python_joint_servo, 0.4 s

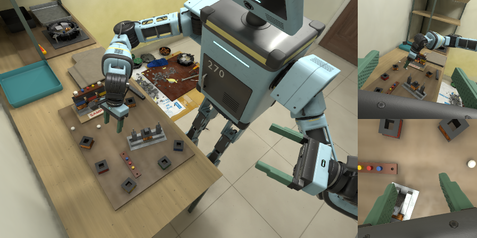R joints 81 38 -77 97 -115 79 44, 532 -175 970, 28 9 -96, 24 -97 -2, 64. L joints 27 51 30 120 -52 77 -29, 343 313 1305, 33 -94 -7, -94 -33 -1, 110. Torso joints 507. Base. Camera 683 326 1709, -44 -40 -81, -76 64 10
right.servo_j([1.416, 0.665, -1.348, 1.686, -2.015, 1.381, 0.764])
right.gripper.move(0.064)
left.servo_j([0.469, 0.894, 0.524, 2.099, -0.910, 1.335, -0.503])
left.gripper.move(0.110)
torso.move(0.507)
base.move(0.000, 0.000, 0.000)

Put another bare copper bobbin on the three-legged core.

right.servo_j([1.395, 0.616, -1.323, 1.277, -1.880, 1.167, 0.110])
